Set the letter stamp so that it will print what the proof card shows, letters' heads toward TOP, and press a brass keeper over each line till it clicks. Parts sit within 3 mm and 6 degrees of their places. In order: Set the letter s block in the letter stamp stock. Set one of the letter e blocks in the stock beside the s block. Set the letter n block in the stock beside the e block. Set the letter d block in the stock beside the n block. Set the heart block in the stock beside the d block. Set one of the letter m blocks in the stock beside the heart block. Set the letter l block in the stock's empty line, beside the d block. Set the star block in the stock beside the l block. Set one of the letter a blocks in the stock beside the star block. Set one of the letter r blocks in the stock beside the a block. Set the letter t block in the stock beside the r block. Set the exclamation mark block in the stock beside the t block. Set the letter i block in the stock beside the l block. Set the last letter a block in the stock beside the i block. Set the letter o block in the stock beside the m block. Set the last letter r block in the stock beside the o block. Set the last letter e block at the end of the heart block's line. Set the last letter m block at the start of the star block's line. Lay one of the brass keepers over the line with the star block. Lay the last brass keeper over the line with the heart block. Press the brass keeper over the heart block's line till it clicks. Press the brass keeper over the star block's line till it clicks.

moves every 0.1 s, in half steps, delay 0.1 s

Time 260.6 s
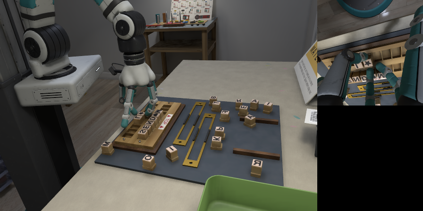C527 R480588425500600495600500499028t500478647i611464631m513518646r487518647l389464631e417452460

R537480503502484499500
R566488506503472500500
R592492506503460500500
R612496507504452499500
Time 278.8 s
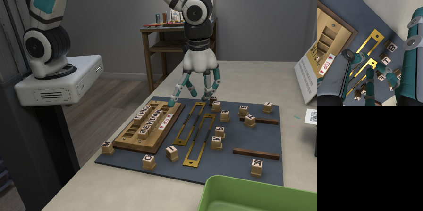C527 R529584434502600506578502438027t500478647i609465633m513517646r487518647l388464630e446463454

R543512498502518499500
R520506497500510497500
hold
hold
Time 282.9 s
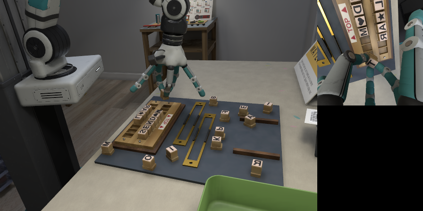C527 R498580440480598498486499599020t500482646i606466635m511516647r490513646l391465633e433456460

R452504509499416506500
R465508506498436504500
R475508503497458502500
R486506501498478501500
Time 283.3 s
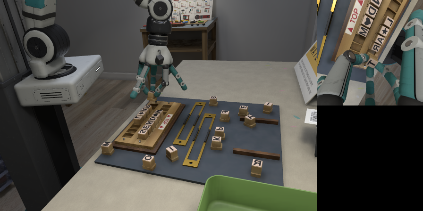C527 R489582442481597485431498572020t500482646i606466635m511516647r490513646l391465633e425453464

hold
hold
hold
R499510498502502503500
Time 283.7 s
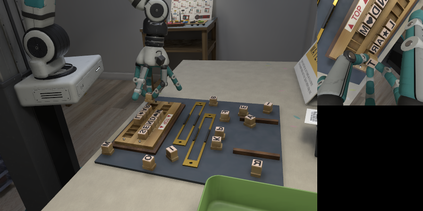C527 R487583442482597482424498565020t500482646i606466635m511516647r490513646l391465633e424453464

R499522498504502505500
R499526498
R499520498501500502500
R499514498
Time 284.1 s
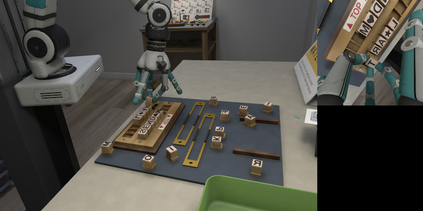C527 R487586442480597484425495566020t500482646i606466635m511516647r490513646l391465633e428454463

R500508500
R501504502
R502502503502500499500
R499502498504500492500
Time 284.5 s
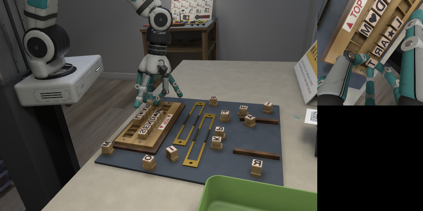C527 R487589442479597484425495565020t500482646i606466635m511516647r490513646l391465633e430455463

R494504495509500486500
R490506493513500480500
R490508493515500479500t500501500i504499497
Ri501500499m500499500
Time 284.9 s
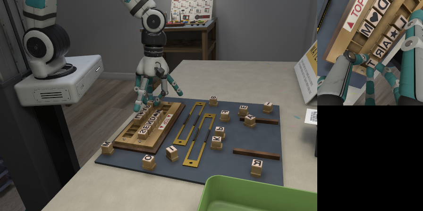C527 R487590442488599490424498565020t500482646i606466636m511516647r490513646l391465633e426454462

R498500497504500495500t500499500i499500500m500501500
Ri499500500r499501500
R497498500500500500500t500499500m501501500
Rt500498500m501501500r499502500
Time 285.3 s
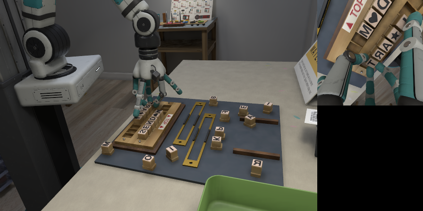C527 R487591442494600494424499565021t500481647i602467638m511517647r490513646l391465633e424453462

Rt500498500i505498496m502502500r498503500
R499500498t500498500m501501500l498499498
Ri509497492r498503501l497499497
Ri507498494l497499497
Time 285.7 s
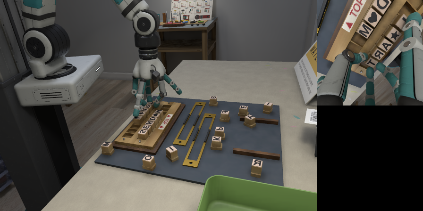C527 R486591442494600494424499565026t500479647i603466638m513518647r489516646l391464633e424453462

Ri507498494l497499498
Ri507498494
Ri507498494
Ri504499496
